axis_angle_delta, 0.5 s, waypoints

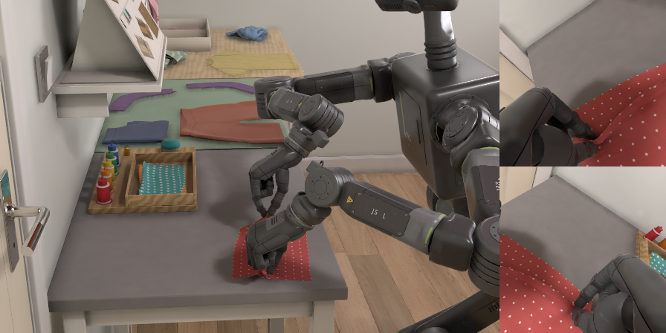R 450 125 838, 3 15 -99, 100 -1 3, 0, tips 14 42 123, 17 55 124, 7 45 63, -10 43 56, -22 41 51. L 470 281 795, -1 -17 -98, -99 11 -1, 0, tips 16 -41 125, 23 -52 126, 6 -43 69, -9 -40 61, -21 -39 55. Base. Camera 613 1449 1478, -9 -92 -38, -100 9 0

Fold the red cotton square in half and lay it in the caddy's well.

right rotation: 0.27 0.95 -0.16 0.3; thumb: 0.2 0.8 -0.3; index: 0.2 -1.0 -0.4; middle: 0.0 0.0 0.0; ring: 0.0 0.0 0.0; little: 0.1 0.0 0.0
left position: 0.0 0.1 0.4; rotation: 0.39 -0.16 -0.91 0.7; gripper: 0.1; thumb: 0.0 -1.7 -0.6; index: -0.3 1.7 -0.7; middle: 0.0 0.0 -0.6; ring: 0.0 -0.1 -0.4; little: 0.0 -0.2 -0.4
base: 0.0 0.0 0.0
